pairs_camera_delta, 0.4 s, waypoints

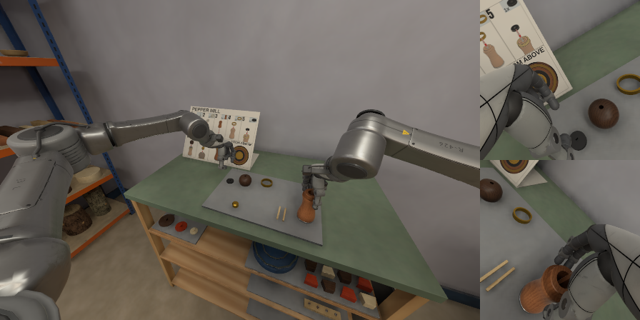R 227 115 511, 0 87 50, 12 -49 86, 62, tips 12 12 134, 26 90 135, 7 90 136, -11 43 71. L -47 22 690, 20 88 42, -45 46 -76, 24, tips 15 -22 122, 17 -79 124, 7 -47 80, -11 -43 71. Base. Head 17 30. Camera 461, 0 -87 -50

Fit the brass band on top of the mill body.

R: position x=-10 y=-37 z=-2 grip=-3 thumb thumb_x=+0 thumb_y=+1 thumb_z=+0 index index_x=-1 index_y=-2 index_z=+0 middle middle_x=+0 middle_y=-2 middle_z=+0 ring ring_x=+0 ring_y=+0 ring_z=+0 | L: position x=+0 y=+0 z=+0 grip=-1 thumb thumb_x=+0 thumb_y=+0 thumb_z=+0 index index_x=+1 index_y=-1 index_z=+0 middle middle_x=+0 middle_y=+0 middle_z=-1 ring ring_x=+0 ring_y=+0 ring_z=+0 | base forward=+0 left=+0 turn_left=+0.0
